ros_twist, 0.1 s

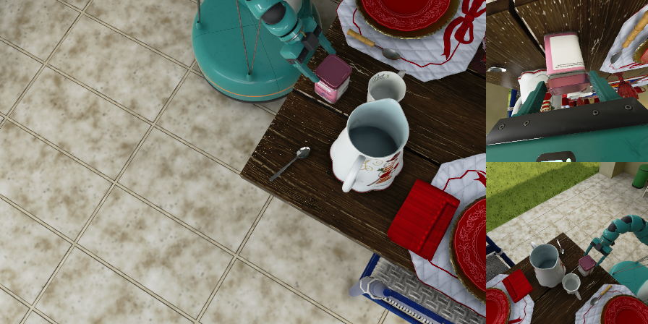R 324 459 114, 0 68 -73, -100 -1 0, 80. Camera 933 729 1488, -19 -22 -96, -51 85 -9

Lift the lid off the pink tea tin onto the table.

twist: {linear: {x: 0.000, y: 0.000, z: 0.000}, angular: {x: 0.00, y: 0.00, z: 0.00}}
gripper: {position: 0.070}
